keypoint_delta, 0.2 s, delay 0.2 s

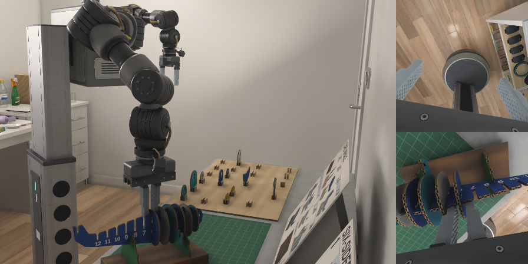R -102 385 959, 0 100 0, -83 0 -55, 13. L -131 183 2066, 0 100 0, 59 0 -81, 110. Base. Camera 515, 1 20 98, 100 -3 0

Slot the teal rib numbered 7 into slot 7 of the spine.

R501465504501499500501499500 L500500500 B500500500
